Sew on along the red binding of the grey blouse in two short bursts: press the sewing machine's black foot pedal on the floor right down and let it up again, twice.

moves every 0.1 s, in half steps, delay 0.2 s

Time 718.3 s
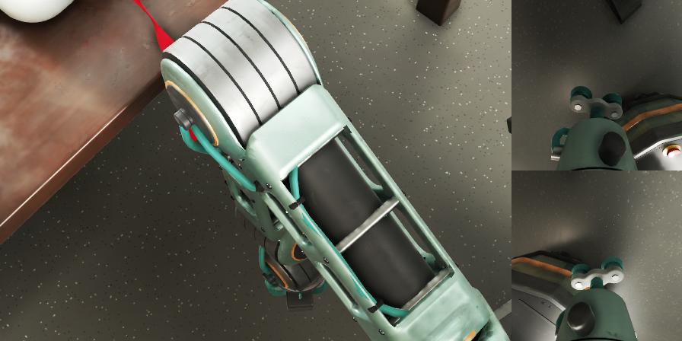C567 R595773352484599496547511588040e663681366 L514767322503600508600497506040e499638327

hold
L502504511501502504500
L506512533504508510500
L511522557508514517500
L515530579513518523500
L517536590514522528500
L516538591514522528500
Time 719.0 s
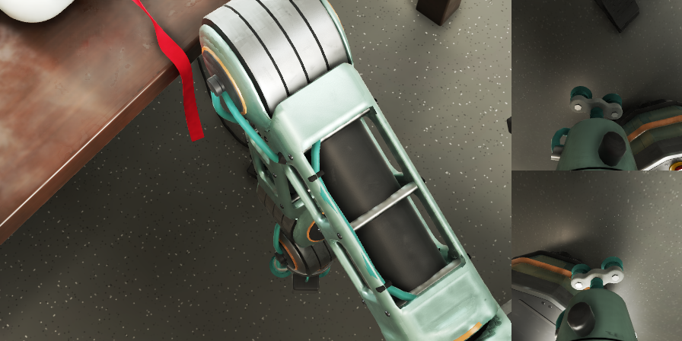C567 R595773352484599496547511588040e663681366 L516772333492599513600508497040e510642338

L511538590514522528500
L509538590514522528500
L506540592514522528500
L501542591514522528500
L496544588514522528500
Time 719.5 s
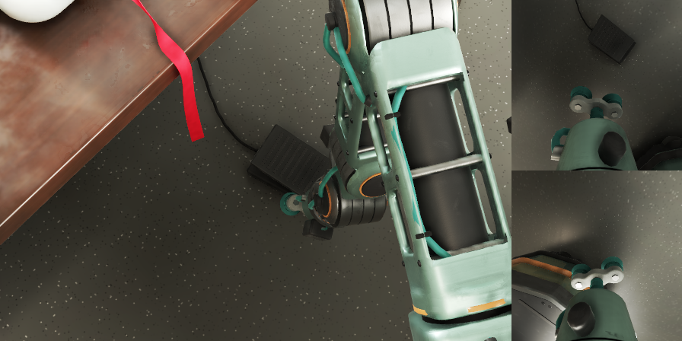C567 R595773352484599496547511588040e663681366 L519783357473592529592534479040e535656354

L489546586514522528500
L483548586514524530500
L479548584514522530500e518582511
L472548579516522529500e504588507
L461550576516522529500e506592500
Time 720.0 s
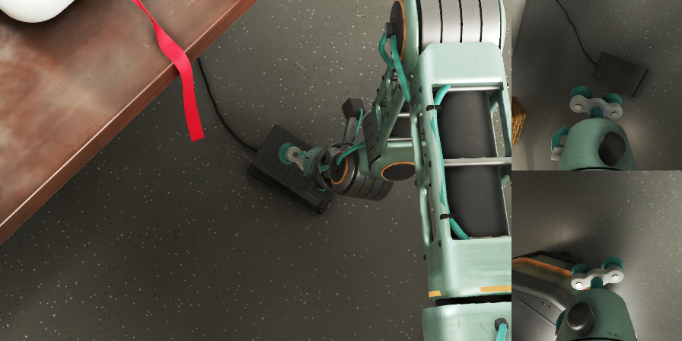C567 R595773352484599496547511588040e663681366 L516796380459579546575558467040e547676359

L459548567513522529500e510594496
L459542559512520525500e503586492
L461538546510516520500e498578489
L464528535509512516500
L475516523506508513500
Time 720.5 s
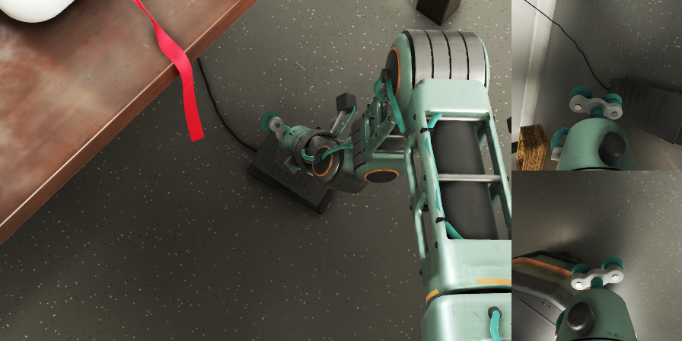C567 R595773352484599496547511588040e663681366 L507808397453563562554576463040e548699358

L487508509
hold
hold
hold
hold
hold
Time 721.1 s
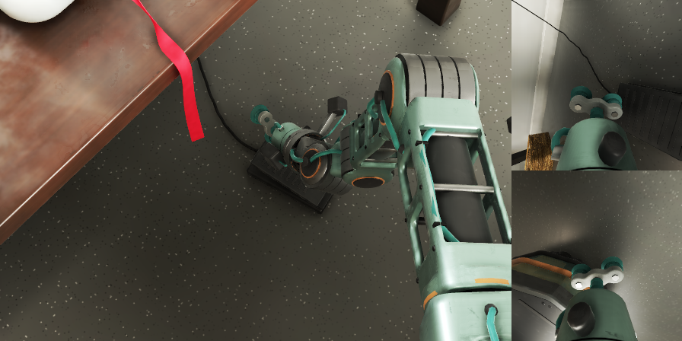C567 R595773352484599496547511588040e663681366 L504811399452559565548580463040e548705356

L497498500
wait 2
L500502500
L501518499
L504536496
L504546496
L501544499
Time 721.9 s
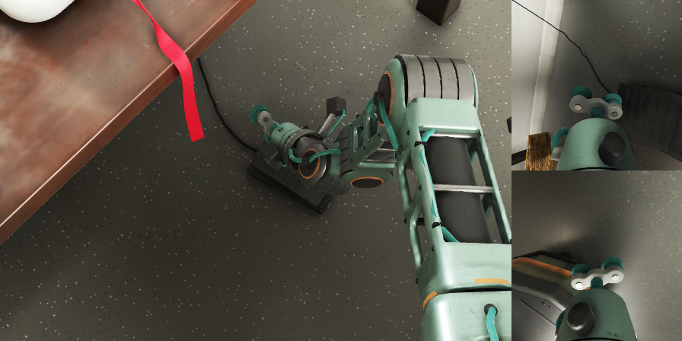C567 R595773352484599496547511588040e663681366 L504813399452559565548580463040e547708355

L497540500
L497538500
L499530499
L501524499
Le507516493
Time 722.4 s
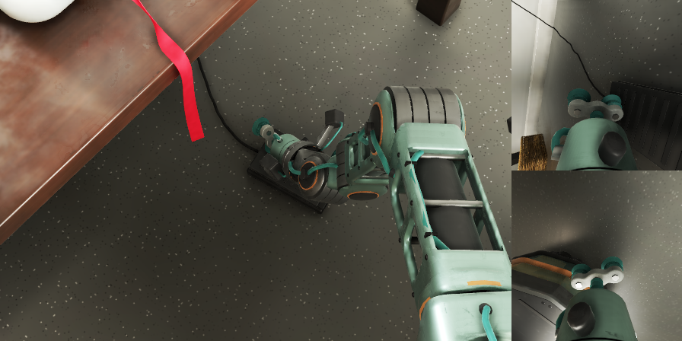C567 R595773352484599496547511588040e663681366 L504823400452558566548580464040e545718352

hold
hold
hold
L503492494
L506470495
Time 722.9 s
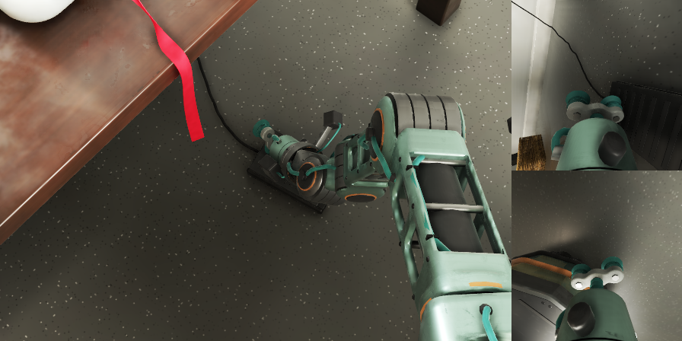C567 R595773352484599496547511588040e663681366 L504824400453559566548580463040e546718352

L506452497
L506452497
L503466497
hold
L499514501e506518495
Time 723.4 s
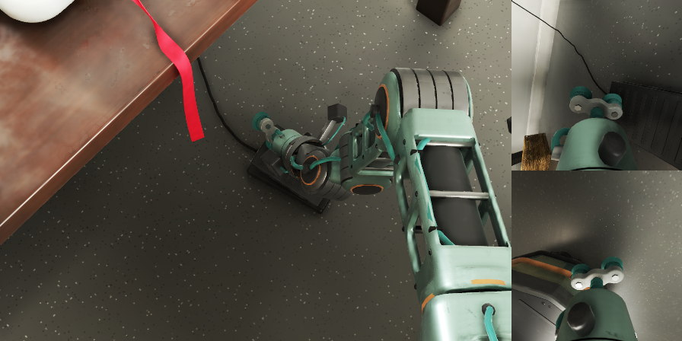C567 R595773352484599496547511588040e663681366 L505814399453559565548580463040e547707356

L496540501
L496552501
L497548500
L500540500
L501530499
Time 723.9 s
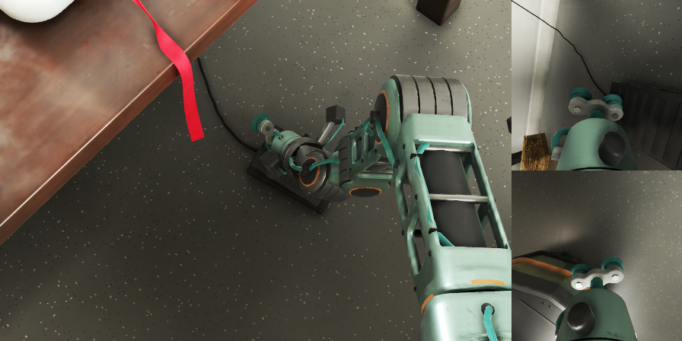C567 R595773352484599496547511588040e663681366 L504820399452558566548580464040e546716353

L501518499
hold
L503516494
hold
L503512494
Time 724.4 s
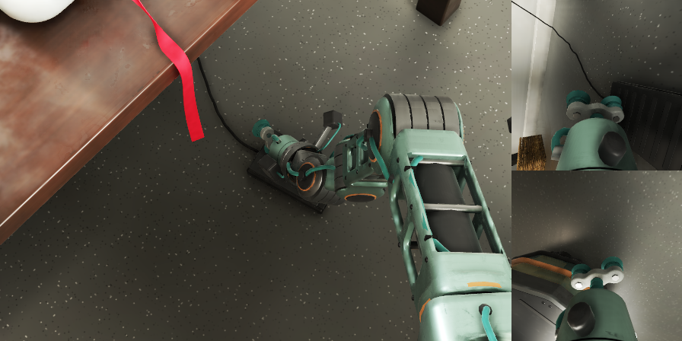C567 R595773352484599496547511588040e663681366 L504824400453559566548580463040e546718352

L506496495
L506474495
L506450497e515448519
L509436495
L515428484
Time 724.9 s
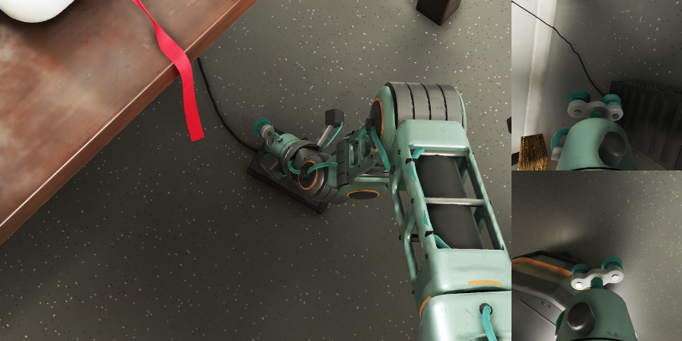C567 R595773352484599496547511588040e663681366 L504818399453559565548579463040e547711354

L523422471
L533430456e497426514
L538442447e478436509
L536458451500500500500e470460503
L530470462
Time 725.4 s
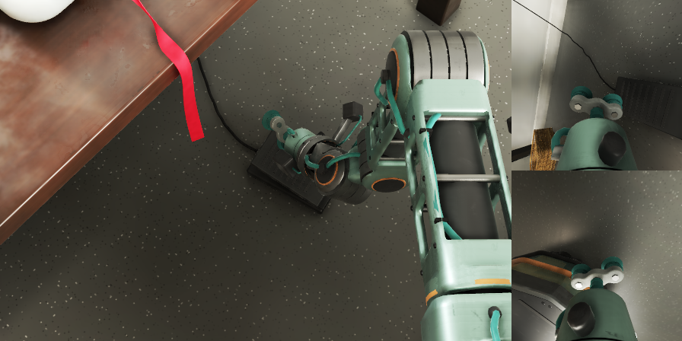C567 R595773352484599495547511588040e663681366 L511800390452559565548580463040e547692359

L517484480
L506496492
hold
hold
hold
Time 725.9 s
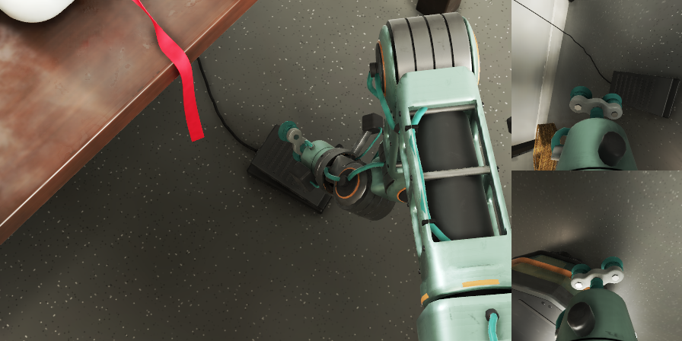C567 R595773352484599496547511588040e663681366 L515796385452559565548580463040e545689359

hold
hold
L501500499
hold
hold
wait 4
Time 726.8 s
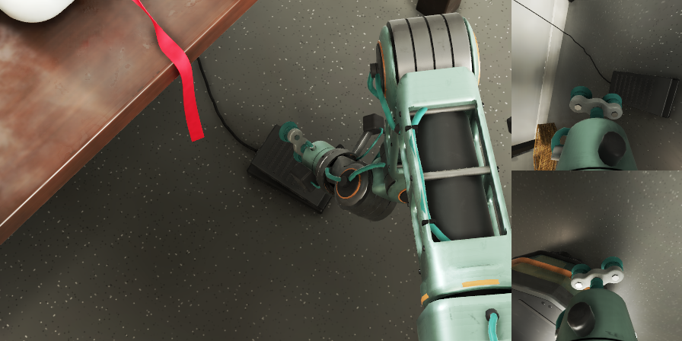C567 R595773352484599496547511588040e663681366 L515796385452559565548580463040e545689359

hold
hold
hold
hold
hold
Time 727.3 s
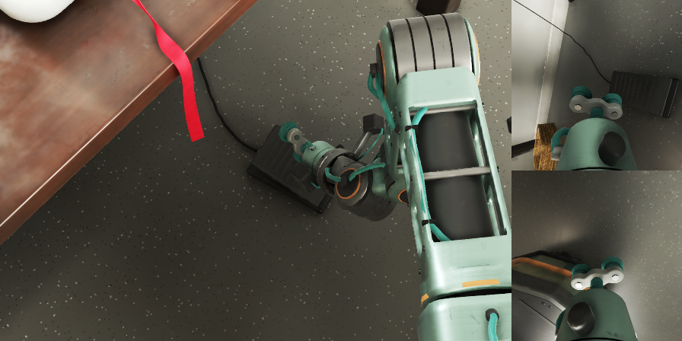C567 R595773352484599496547511588040e663681366 L515796385452559565548580463040e545689359

done
